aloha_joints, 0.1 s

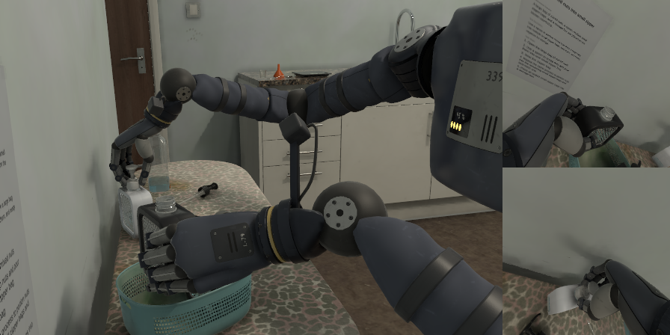R joints 49 56 -38 91 45 -76 39, 617 -412 840, 1 0 -100, 96 -29 1, 20, tips 14 31 124, 22 67 125, 4 65 125, -13 61 122, -27 64 109. L joints 27 33 -39 123 15 -52 102, 547 39 887, 34 -83 -44, -93 -35 -6, 34, tips 15 -21 124, 21 -71 126, 4 -70 125, -12 -70 121, -27 -88 110. Torso joints 573. Camera 555 565 1126, -19 -94 -27, -98 20 -3
[0.464, 0.582, -0.678, 2.152, 0.254, -0.906, 1.781, 0.36, 0.015, -0.021, 0.124, 0.021, -0.071, 0.126, 0.004, -0.070, 0.125, -0.012, -0.070, 0.121, -0.027, -0.088, 0.110, 0.853, 0.977, -0.660, 1.594, 0.780, -1.330, 0.675, 0.21, 0.014, 0.031, 0.124, 0.022, 0.067, 0.125, 0.004, 0.065, 0.125, -0.013, 0.061, 0.122, -0.027, 0.064, 0.109, 0.573]

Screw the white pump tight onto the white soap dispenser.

[0.467, 0.579, -0.679, 2.148, 0.255, -0.906, 1.780, 0.20, 0.016, -0.055, 0.112, 0.020, -0.051, 0.120, 0.004, -0.060, 0.122, -0.012, -0.065, 0.120, -0.028, -0.089, 0.110, 0.885, 0.879, -0.688, 1.580, 0.568, -1.553, 1.034, 0.05, 0.019, 0.062, 0.111, 0.021, 0.049, 0.119, 0.005, 0.054, 0.121, -0.013, 0.061, 0.122, -0.027, 0.064, 0.109, 0.573]
